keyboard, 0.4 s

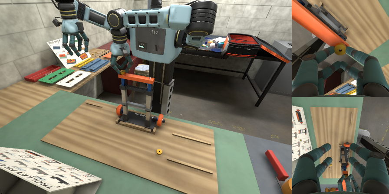R -309 213 656, 1 100 1, 29 -1 96, 40, tips 18 -28 131, 19 28 131, -19 28 131, -19 -28 131. L -112 291 638, -3 100 8, -93 1 -37, 20, tips 19 17 130, 19 -18 131, -19 -5 126, -19 5 126. Base. Camera 652, 1 58 81, 100 -3 0

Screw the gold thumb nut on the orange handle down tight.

R> x1 L> d5 e17 x15
